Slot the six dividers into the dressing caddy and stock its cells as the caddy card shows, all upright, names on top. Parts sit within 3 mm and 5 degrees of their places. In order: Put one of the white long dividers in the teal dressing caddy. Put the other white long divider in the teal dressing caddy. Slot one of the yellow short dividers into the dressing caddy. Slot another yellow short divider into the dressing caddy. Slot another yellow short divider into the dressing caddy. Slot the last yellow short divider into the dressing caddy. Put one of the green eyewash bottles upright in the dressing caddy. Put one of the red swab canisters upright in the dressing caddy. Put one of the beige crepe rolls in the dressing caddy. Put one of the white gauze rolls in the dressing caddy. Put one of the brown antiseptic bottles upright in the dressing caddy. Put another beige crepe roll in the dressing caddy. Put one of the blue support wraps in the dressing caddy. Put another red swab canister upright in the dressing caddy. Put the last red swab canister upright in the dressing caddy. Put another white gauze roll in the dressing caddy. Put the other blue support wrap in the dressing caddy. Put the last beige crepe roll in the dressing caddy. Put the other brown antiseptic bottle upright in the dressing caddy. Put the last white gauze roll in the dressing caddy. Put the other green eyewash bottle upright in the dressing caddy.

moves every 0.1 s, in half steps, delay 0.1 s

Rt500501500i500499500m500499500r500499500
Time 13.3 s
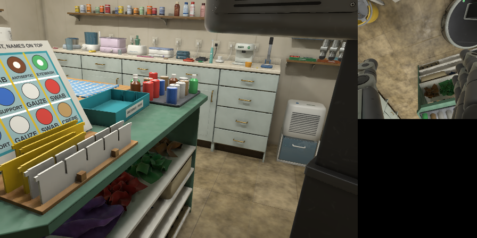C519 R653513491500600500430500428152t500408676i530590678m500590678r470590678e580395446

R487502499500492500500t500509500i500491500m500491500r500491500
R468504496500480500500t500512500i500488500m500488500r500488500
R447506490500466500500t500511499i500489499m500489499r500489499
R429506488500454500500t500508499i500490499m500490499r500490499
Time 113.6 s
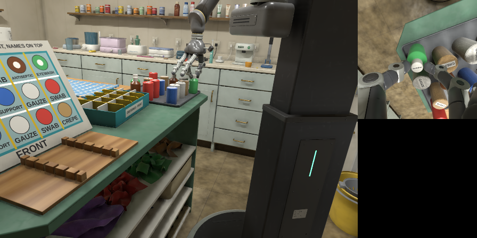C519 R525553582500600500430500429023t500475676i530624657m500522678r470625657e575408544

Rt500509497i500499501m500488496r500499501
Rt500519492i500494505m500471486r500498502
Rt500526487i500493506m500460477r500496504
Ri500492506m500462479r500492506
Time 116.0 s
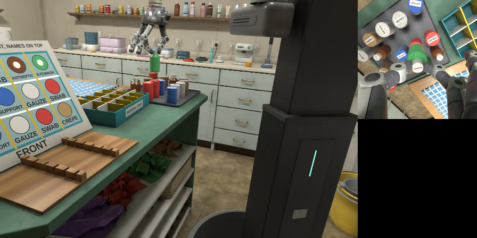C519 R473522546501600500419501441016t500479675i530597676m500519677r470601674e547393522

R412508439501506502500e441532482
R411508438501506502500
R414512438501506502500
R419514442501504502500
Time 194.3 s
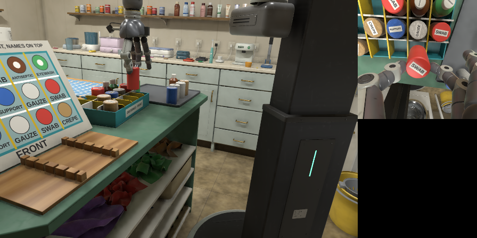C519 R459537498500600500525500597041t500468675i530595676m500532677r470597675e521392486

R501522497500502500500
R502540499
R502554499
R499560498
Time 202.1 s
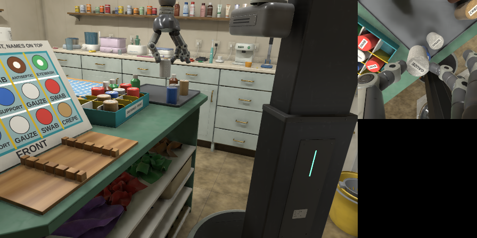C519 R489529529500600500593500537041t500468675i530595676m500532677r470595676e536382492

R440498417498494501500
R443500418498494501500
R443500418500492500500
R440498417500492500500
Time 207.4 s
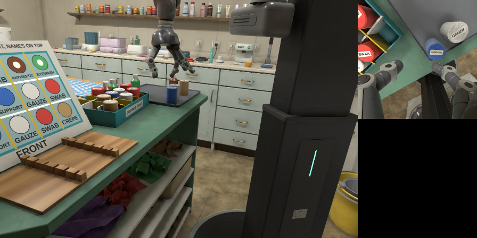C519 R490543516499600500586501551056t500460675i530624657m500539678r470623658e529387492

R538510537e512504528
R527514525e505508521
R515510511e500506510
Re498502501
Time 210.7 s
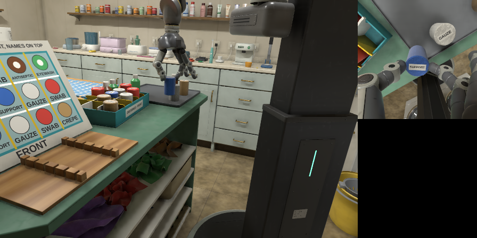C519 R494545519500600500586500551042t500466675i530602673m500532677r470606671e530388496

R437462427m500463486r500497502
R434472422i500498501r500495503
R433478420
R432480423
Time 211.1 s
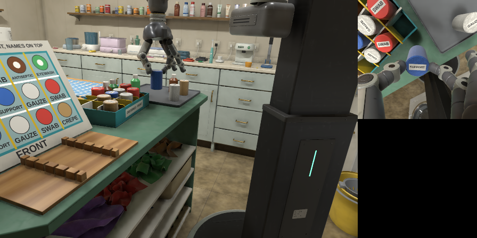C519 R479537502500600500586499550042t500466675i530599675m500532677r470604673e528384483

R434482422
R434482419
R433486420498500501500
R435492423
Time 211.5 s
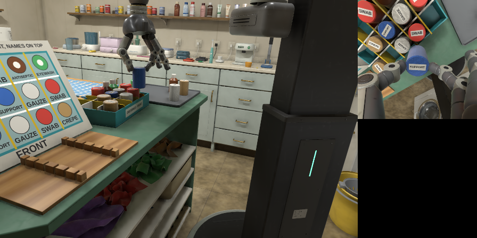C519 R464533484501600500586499550042t500466675i530598675m500532677r470603673e524386472

R443504432
R454514444
R469524463
R482528481
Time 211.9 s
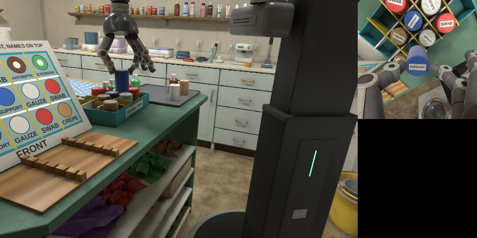C519 R452535470501600500586499550042t500466675i530598675m500532677r470603673e518391463

R494520495
hold
hold
hold
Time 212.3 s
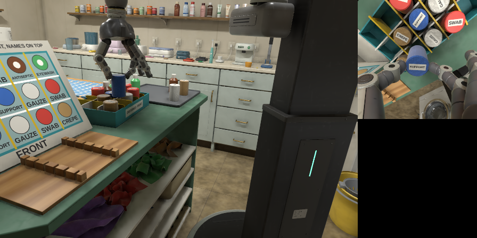C519 R451538469500600500586500550042t500466675i530598675m500532677r470603673e515394462

R502514499
R502530499
R500546500
R500556500
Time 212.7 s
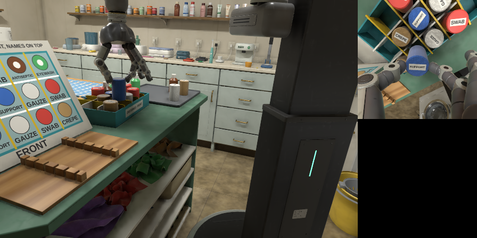C519 R451543468500600500586500550042t500466675i530598675m500532677r470603673e513396462

R500558500
R503554501e477534509
R503542501e484526509
R501528502e489518502
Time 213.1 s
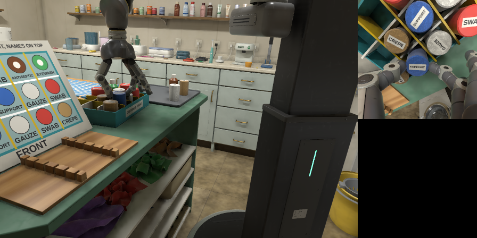C519 R451556468501600500586500550042t500466675i530598675m500532677r470603673e508404463

R500514500e496508501
R500502500501500502500
hold
hold
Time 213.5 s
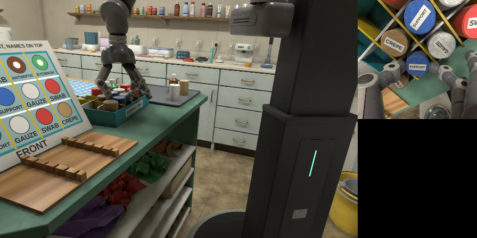C519 R451558468500600500586500550042t500466675i530598675m500532677r470603673e506407463

Rt500518495i500499500m500472491r500499500
Rt500506499m500490498
Rt500499500i500501500m500501500r500501500
Rt500498500i500501500m500502500r500501500
Rt500497500m500503500
Rt500496500m500503500
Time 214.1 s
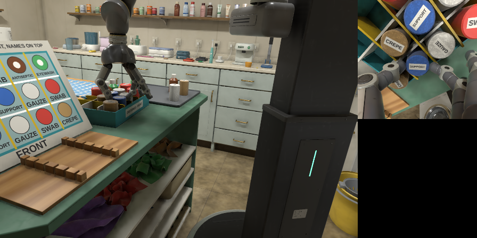C519 R451558468500600500586500550047t500464676i530599675m500535678r470603673e506407463

hold
Ri500503498m500502500r500503498
Rt500498500i500514492r500510493
Ri500520487m500501500r500511492
R500498500i500519487m500501500r500513491
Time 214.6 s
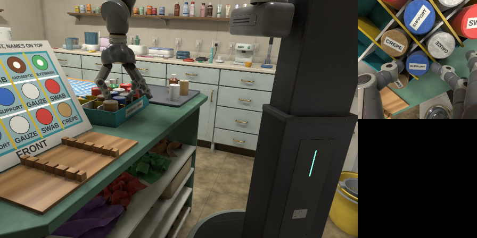C519 R451558468500600500586500550053t500461676i530602673m500537678r470605672e506407463

R500482500t500499500i500511491m500501500r500514489
R502462503i500509493r500511491
R514454520i500505496r500508494
R527454542i500505496
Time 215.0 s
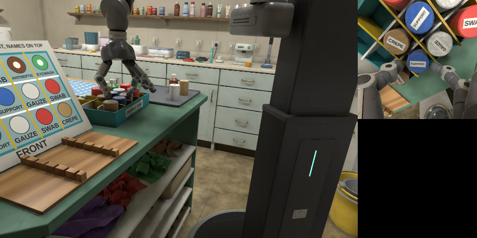C519 R451555468500600500586500550054t500460676i530618663m500538678r470619662e508404463

R537466564i500503497
R546478577i500502498
R551486584i500502498
R553492587i500504496
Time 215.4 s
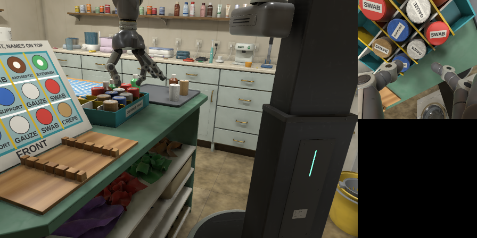C519 R459546482499600500586500550055t500460676i530622660m500538678r470624657e514396471

R554496589
R553496587
R552496586i500504496
R553498587e530492562
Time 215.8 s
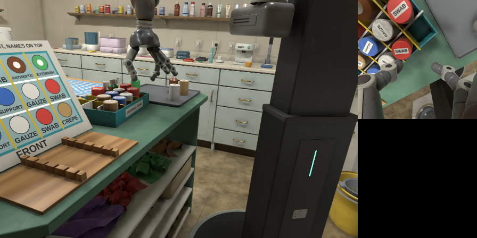C519 R471545501499600500586501550055t500460676i530622660m500538678r470624657e520392483

R553498587
R553498587
R552498586
R550496587
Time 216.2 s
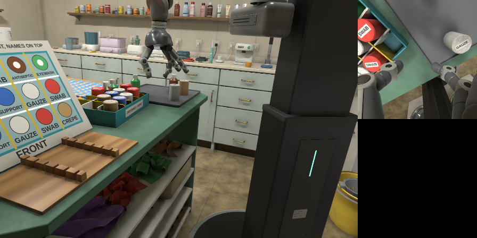C519 R483544521500600500586500550055t500460676i530622660m500538678r470624657e528390496

R551496588
R553498587
R552498586
R552498586
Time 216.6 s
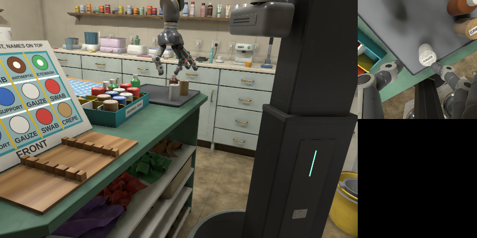C519 R493544538500600500586500550055t500460676i530622660m500538678r470624657e535391507

R552498586
R550500582
R544502574
R538506562
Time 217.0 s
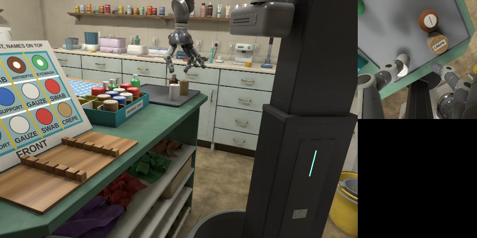C519 R506543559500600500586500550055t500460676i530622660m500538678r470624657e543393518

R527510547
R517512532
R510508515
hold
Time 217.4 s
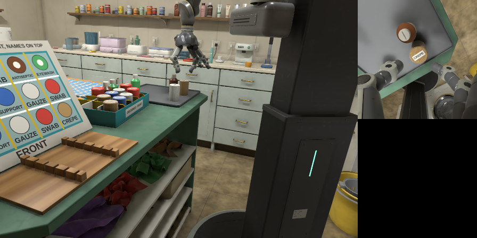C519 R512545570500600500586500550055t500460676i530622660m500538678r470624657e547396524

hold
hold
R498514501
R497532499
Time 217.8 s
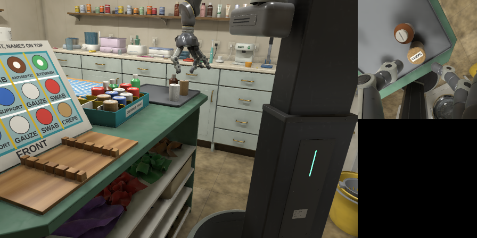C519 R513546571500600500586500550055t500460676i530622660m500538678r470624657e547396524

R499544498
R501546497e493532522
R502538499
R501528502
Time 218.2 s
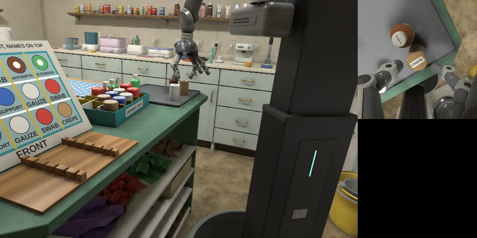C519 R513555571500600500586500550055t500460676i530622660m500538678r470624657e545402528

R500516500
hold
hold
hold
